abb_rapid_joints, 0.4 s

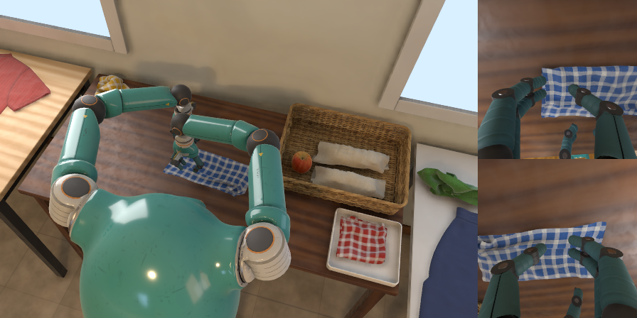R joints 100 11 -90 71 91 -73 -1, 431 116 827, 0 -1 -100, 15 99 -1, 34, tips 0 -26 145, 12 25 146, -12 25 147. L joints 87 46 -83 77 -91 74 -50, 546 163 829, -1 -1 -100, -16 -99 1, 34, tips 0 26 146, 12 -25 146, -12 -25 147. Torso joints 468. Base. Camera -331 -268 2050, 56 15 -81, 27 -96 2
T_ROB_R: MoveAbsJ [99.8,10.9,-90.3,71.0,91.4,-73.1,-1.3], vmax, fine, tool0;
T_ROB_R: g_MoveTo 33.6;
T_ROB_R: Set_thumb [0.0,-25.7,145.1];
T_ROB_R: Set_index [11.5,24.9,146.4];
T_ROB_R: Set_middle [-11.5,24.9,146.9];
T_ROB_L: MoveAbsJ [87.3,45.7,-83.0,76.7,-90.7,74.3,-50.1], vmax, fine, tool0;
T_ROB_L: g_MoveTo 33.7;
T_ROB_L: Set_thumb [0.0,25.9,145.5];
T_ROB_L: Set_index [11.5,-25.0,146.5];
T_ROB_L: Set_middle [-11.5,-24.9,146.9];
Set_torso [468.5];
Set_base [0.0,0.0,0.0];

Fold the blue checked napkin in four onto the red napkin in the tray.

T_ROB_R: MoveAbsJ [98.6,-1.6,-89.1,52.3,91.3,-73.7,-7.7], vmax, fine, tool0;
T_ROB_R: g_MoveTo 33.9;
T_ROB_R: Set_thumb [0.0,-26.4,145.2];
T_ROB_R: Set_index [11.5,24.8,146.5];
T_ROB_R: Set_middle [-11.5,24.6,146.7];
T_ROB_L: MoveAbsJ [86.1,43.4,-83.5,74.0,-91.8,72.8,-50.6], vmax, fine, tool0;
T_ROB_L: Set_thumb [0.0,26.7,145.6];
T_ROB_L: Set_index [11.5,-25.6,146.6];
T_ROB_L: Set_middle [-11.5,-25.2,147.0];
